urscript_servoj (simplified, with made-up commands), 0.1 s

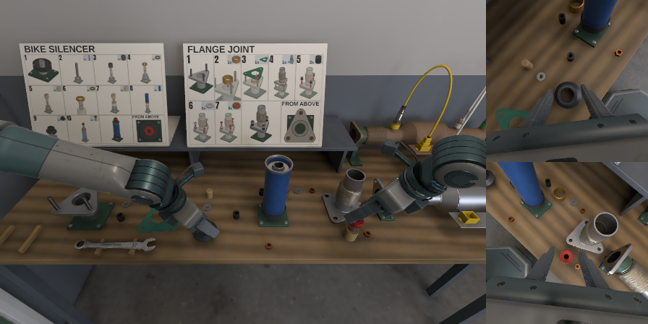R joints 113 68 -123 131 76 -54 -148, 528 -299 106, 33 23 -91, 57 -82 0, 58. L joints 98 39 -118 127 -120 52 54, 538 104 41, 29 -29 -91, -71 -71 0, 67. Torso joints 610. Base. Head 0 40. Camera 140 -1 595, 77 0 -64, 0 -100 0
right: servoj([1.9695, 1.1787, -2.1551, 2.2803, 1.3190, -0.9464, -2.5892])
right: rq_move(139)
left: servoj([1.7120, 0.6842, -2.0594, 2.2226, -2.0974, 0.9083, 0.9417])
left: rq_move(121)
set_torso([0.610])
set_base([0.000, 0.000, 0.0000])
set_head([-0.0013, 0.6910])

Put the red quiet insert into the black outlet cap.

left: servoj([1.7130, 0.6851, -2.0595, 2.2226, -2.0946, 0.9084, 0.9395])
left: rq_move(200)
set_base([0.000, 0.000, -0.0001])
